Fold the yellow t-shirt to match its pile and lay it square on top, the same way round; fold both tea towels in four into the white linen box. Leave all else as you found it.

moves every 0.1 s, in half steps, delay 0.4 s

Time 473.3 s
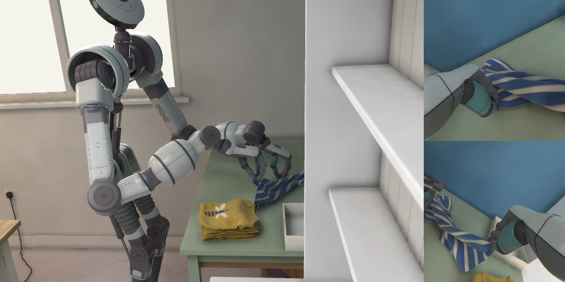C520 R533684639531595496594469489000t521547654i531562655m506562654e393674593 L567719713501600500402501480000t522455653i530433655m506437655e451690780

Lt500494499
Lt501492499
Lt501489496i500508497m500503498
Lt503478491i499515494m500507496
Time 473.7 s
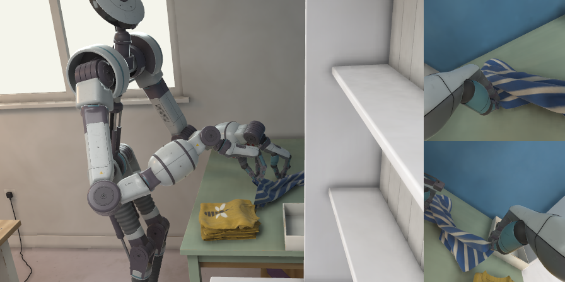C520 R533684639531595496594469489000t521547654i531562655m506562654e393674593 L567719713501600500402501480000t521452654i530437655m506439655e452690779

Lt504469486i498522491m501510495
hold
L498506500
hold
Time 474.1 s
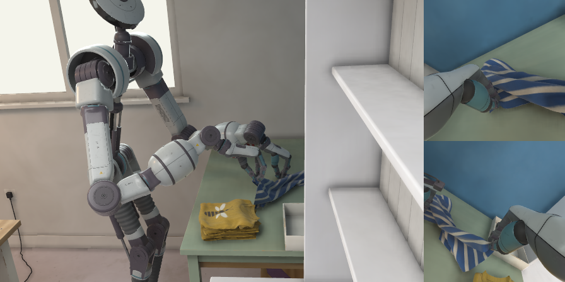C520 R533684639531595496594469489000t521547654i531562655m506562654e393674593 L567719713500600500402500480000t521449654i530438654m506440654e452690779

L498508500
hold
hold
hold
hold
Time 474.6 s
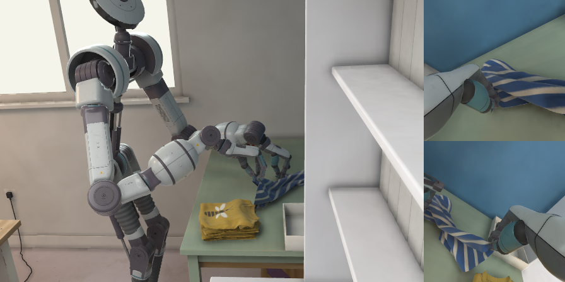C520 R533684639531595496594469489000t521547654i531562655m506562654e393674593 L567719713501600500402501480000t520448653i531440654m506441654e451690779

hold
L500506500
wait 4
L498508500
hold
hold
hold
L500506500
hold
hold
R500498502500502500500 L501492504500504498500
R499494506 L502478508502506498500
R498490511500502500500 L504460509501506496500
R498490511500502500500 L507450511501506494500
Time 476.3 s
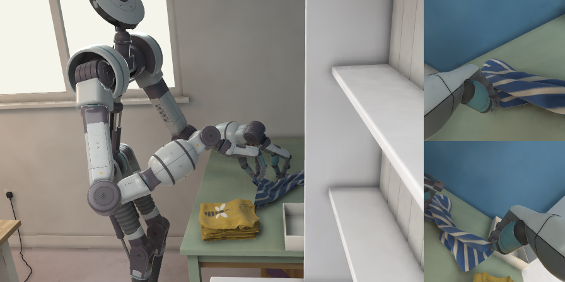C520 R533684639531595496594469489000t521547654i531562655m506562654e393674593 L567719713501600500402501480000t520448653i531440654m506441654e452690779

R496490511500504500500 L505448513500508492500i497519491
R496490511 L505446513500508492500
R499488513500502500500 L507446511503508493500t502501501i499496501m499495501
R498490511500502502500 L507450511503508493500e517488523
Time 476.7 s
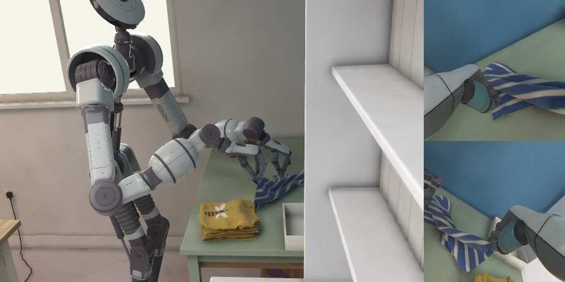C520 R533682641531595496594469488000t521547654i531562655m506562654e394675594 L568712715504600500401504484000t520448653i531440654m506441654e453689782

R499496506500502502500 L504470507i498496500
hold
L500500500t502498499m500499500
Lt502498499i501497500
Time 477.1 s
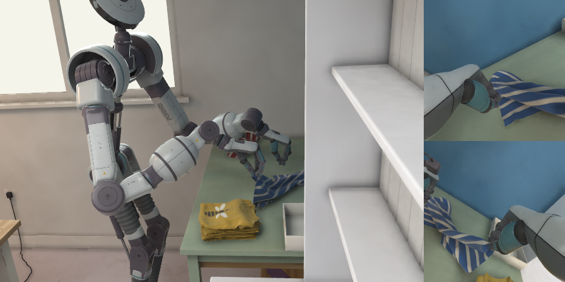C520 R532680643531595496594469486000t521547654i531562655m506562654e396676596 L569701718510599501401510490000t519450654i531438655m506438654e455687787

R500500500
hold
Li500496500
Li500496500
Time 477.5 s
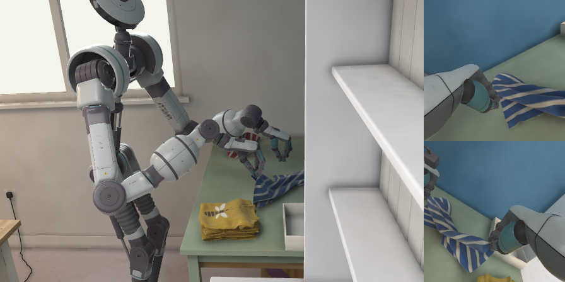C520 R532680644530595495594469486000t521547654i531562655m506562654e396677597 L570699718510599501401510491000t518451654i530439654m506436655e456687788

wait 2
Lt502498499
Li501496500
Li501496500
Lt502497499i501496500m500501499
Li500497500
Li500497500
Lt502496499i500497500
Lt502496499i501496500
Li501496500
Lt502497499i501496500
Li500496500
Li500496500
Li501496500
Li501496500
Li501496500
Li500496500
Li500496500
Li501496500
Li501493502
L498506498t501500499i502493500m500498500
L494514493499498504500t501510500i502485501m500491500
L492522490499496506500t501520501i501479501m500487500
L493528489499496506500t501520501i500483500m500482501
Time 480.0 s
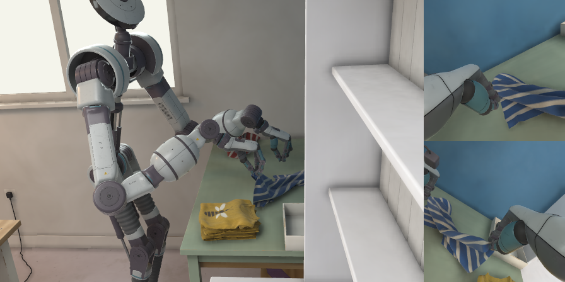C520 R532680644530595495594469486000t521547654i531562655m506562654e396677597 L570699718510599501401510491000t518451653i531439654m505436654e456687788

L492534490499494506500i498487499m500485500
L492536492499494506500t501505500i498494499m500491500
L495536495499496506500
L497536497t501500500i499500500
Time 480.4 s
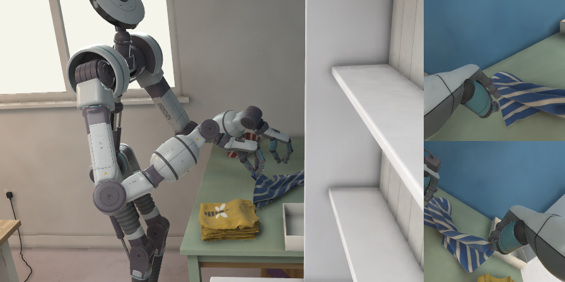C520 R532680644530595495594469486000t521547654i531562655m506562654e396677597 L568703717507600501401507489020t520464653i533421656m505426654e455688785

L499534496t500499500
L500532498t500499500
L500526500t501499500i500501500
L498522500
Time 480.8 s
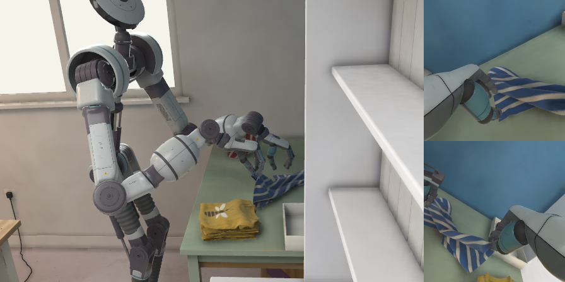C520 R532680644530595495594469486000t521547654i531562655m506562654e396677597 L567710715503600501401503486038t521472653i531413655m505414654e453689783

L500512500
L500506500t500499500
hold
hold
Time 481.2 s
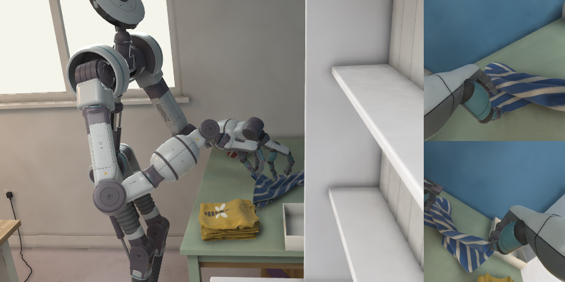C520 R532680644530595495594469486000t521547654i531562655m506562654e396677597 L567716715503600501401503486037t521471653i530413655m505414654e451690782

L500502500
L500504500
L500506500
L500508500
L500508500
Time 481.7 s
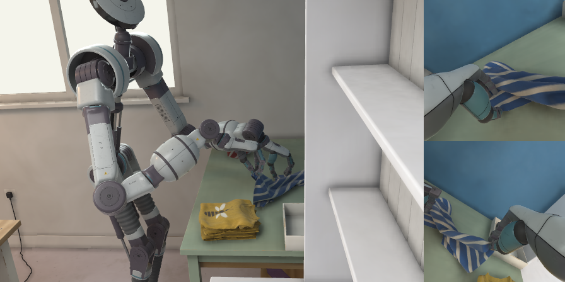C520 R532680644530595495594469486000t521547654i531562655m506562654e396677597 L567718715503600500401503486036t521470653i530414655m505414654e451690782

L500508500
L500506500
L500508500
hold
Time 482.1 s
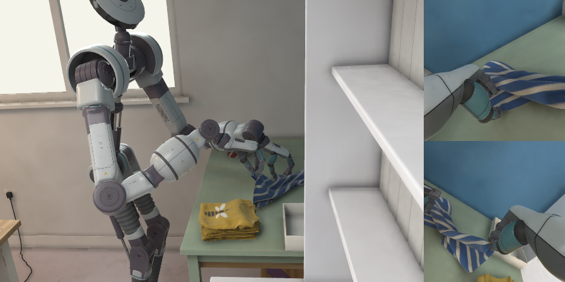C520 R532680644530595495594469486000t521547654i531562655m506562654e396677597 L567719715503600501401503486036t521470653i530414655m505414654e450690782

hold
L500508500500500500500t500499500i500502500m500501500
Lt500496500i500505500m500504500
L500506502
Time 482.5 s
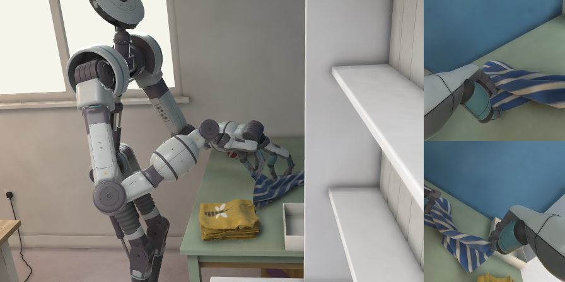C520 R532680644530595495594469486000t521547654i531562655m506562654e396677597 L567719715502600500401502486036t521470653i530414655m505414654e450690782

Li500505500m500504500
Lt501496500i500505500m500504500
Lt500496500i500505500m500504500
Lt500495500i500506500m500504500
Lt500495500i500506500m500504500
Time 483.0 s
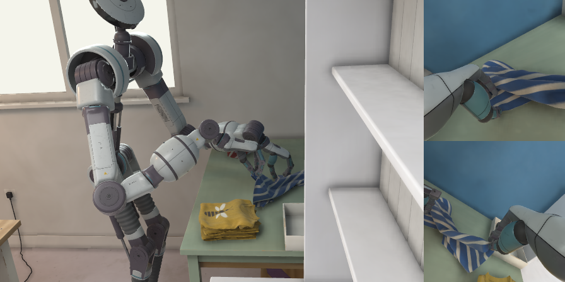C520 R532680644530595495594469486000t521547654i531562655m506562654e396677597 L567719715502600500401502486030t521468653i530418655m505418654e450690782

Lt500495500i500506500m500504501
L500506500t500494500i500506500m500504501
Lt501494500i500507500m500505500
Lt501494500i500507500m500506500
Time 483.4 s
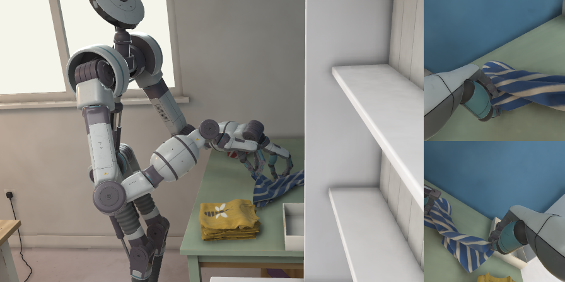C520 R532680644530595495594469486000t521547654i531562655m506562654e396677597 L567719715502600500401502486021t521465653i530425655m505423654e450690782

Lt501494499i500508499m500506499
Lt500494500i500508499m500506500
R500500500 Lt500494500m500506500
L500508502t500493500m500505500
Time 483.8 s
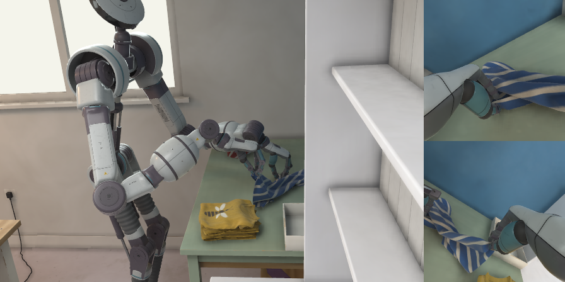C520 R532680644530595495594469486000t521547654i531562655m506562654e396677597 L567719715502600500401502486009t521460654i530432656m505429655e450690782

Lt500492499m500505499
L502508502t501490497i499505498m501503499
Lt502478493i498513495m501506497
Lt504468487i498520491m501510495
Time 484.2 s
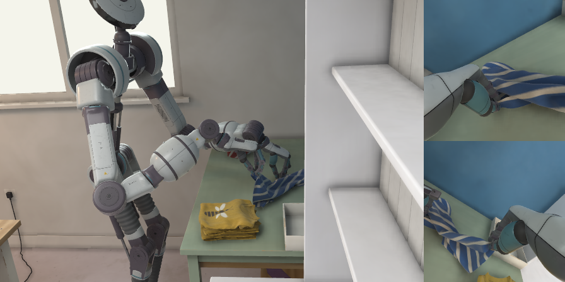C520 R532680644530595495594469486000t521547654i531562655m506562654e396677597 L566719714502600500401502486000t521457654i530438655m505436655e450690782

L500506502t504465486i499522490m501510495
Li499522490
Lm501509495
hold
